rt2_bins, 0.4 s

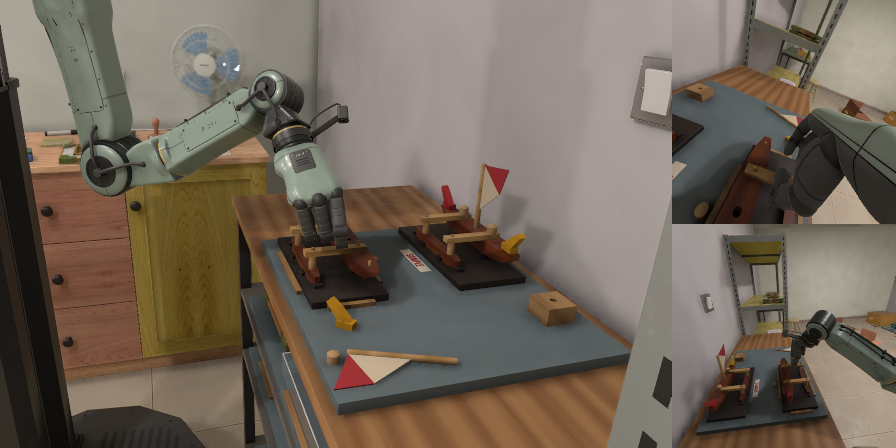R 496 -274 935, 27 -4 -96, 2 -100 4, 13, tips 23 33 129, 23 78 130, 8 52 82, -14 50 72. Camera 337 -1093 1293, 17 92 -36, 98 -17 3

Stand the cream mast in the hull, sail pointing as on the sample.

0 146 65 130 129 123 103 229 128 128 128 128 128 128 127 128 130 128 126 133
